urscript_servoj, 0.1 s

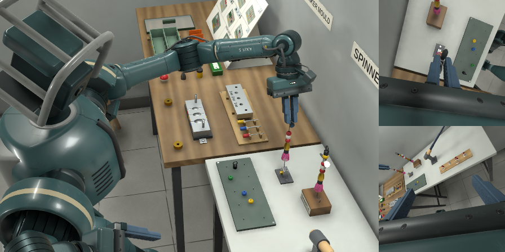R joints -27 72 93 130 -63 98 41, 276 -361 384, 68 35 -65, 9 -91 -40, 110. L joints 86 40 -64 67 -88 96 -44, 588 242 218, 11 -33 -94, -95 -30 0, 9. Torso joints 351. Base. Camera 366 -790 1044, -4 77 -64, 100 3 -3
servoj([-0.4730, 1.2637, 1.6158, 2.2708, -1.0988, 1.7131, 0.7158]) # right
rq_move(0) # right
servoj([1.4966, 0.6896, -1.1220, 1.1776, -1.5314, 1.6684, -0.7729]) # left
rq_move(235) # left
set_torso([0.351])
set_base([0.000, 0.000, 0.0000])

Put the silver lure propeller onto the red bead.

servoj([1.4893, 0.6918, -1.1230, 1.1812, -1.5328, 1.6617, -0.7740]) # left
rq_move(254) # left
